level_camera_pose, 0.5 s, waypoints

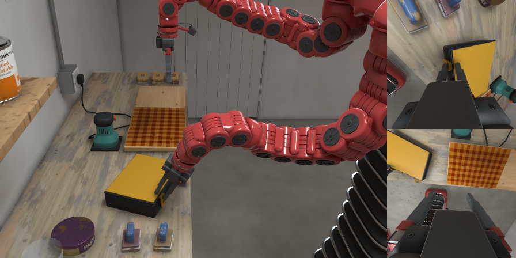R -82 481 1240, 0 100 0, -2 0 100, 80. L -90 727 885, -43 89 15, -84 -46 29, 20. Camera 793, 0 49 87, 100 -1 0
R480620560500600500498500600080 L477682471457589515416454529020

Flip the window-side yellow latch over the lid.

R479620560 L485678480452586517418450528059
